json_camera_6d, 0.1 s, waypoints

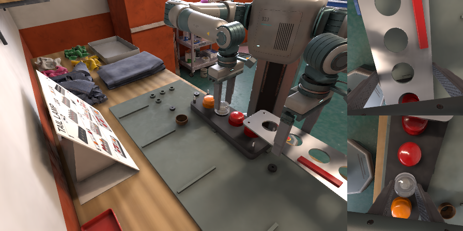R 192 -47 782, 7 78 62, -82 40 -41, 48. L 343 72 581, 7 78 62, -84 38 -38, 122. Base. Camera 546, -7 -78 -62
{"right": {"position": [0.192, -0.047, 0.782], "rotation": [0.567, 0.486, -0.665, -0.821, 0.398, -0.410], "gripper": 0.048}, "left": {"position": [0.343, 0.072, 0.581], "rotation": [0.532, 0.498, -0.685, -0.844, 0.376, -0.382], "gripper": 0.122}, "base": [0.000, 0.000, 0.000]}

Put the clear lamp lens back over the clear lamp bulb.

{"right": {"position": [0.192, -0.042, 0.787], "rotation": [0.570, 0.484, -0.664, -0.819, 0.398, -0.413], "gripper": 0.045}, "left": {"position": [0.343, 0.072, 0.581], "rotation": [0.539, 0.491, -0.684, -0.839, 0.382, -0.387], "gripper": 0.112}, "base": [0.000, 0.000, 0.000]}
